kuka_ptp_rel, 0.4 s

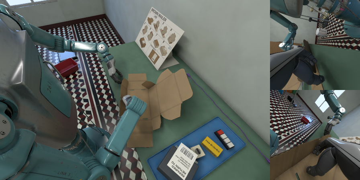R joints 22 21 -34 99 54 -74 -54, 400 -78 817, 8 1 -100, 6 100 1, 47, tips 12 14 124, 20 73 125, 4 79 125. L joints 24 39 -37 92 90 -56 -115, 442 152 826, 50 -31 -81, 43 90 -7, 50, tips 15 -15 125, 21 -80 126, 4 -79 125. Torso joints 354. Base. Camera 279 -422 1467, 26 55 -79, 89 -45 -2

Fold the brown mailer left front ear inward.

R: PTP_REL {A1 -0.03, A2 0.03, A3 0.01, A4 0.05, A5 0.01, A6 0.01, A7 0.00}
R: GRIP(48.3)
L: PTP_REL {A1 11.57, A2 -10.18, A3 -0.49, A4 -21.61, A5 9.65, A6 -12.22, A7 -3.29}
L: GRIP(49.5)
